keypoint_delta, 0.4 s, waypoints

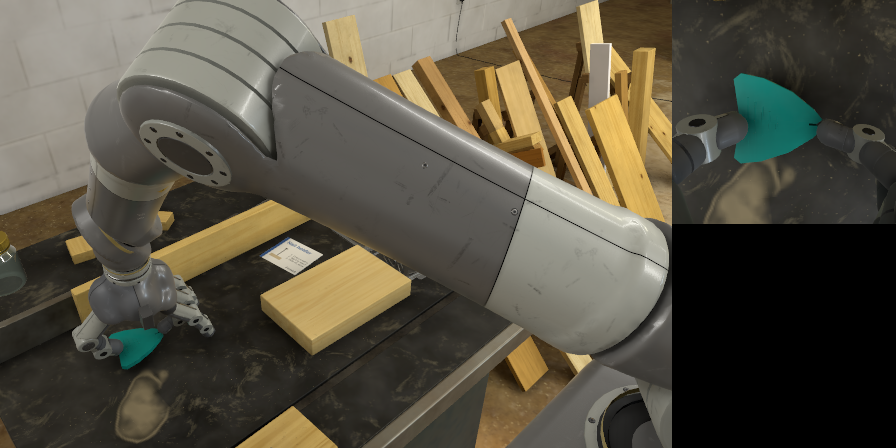R -309 642 651, -16 95 25, 84 0 55, 54, tips 0 -41 165, 30 95 176, 0 36 164, -30 96 176. Camera 676, -1 56 83, 100 1 0

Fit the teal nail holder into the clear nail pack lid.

R539466535513499508488499492t500513496i500499500m500484494r500500500
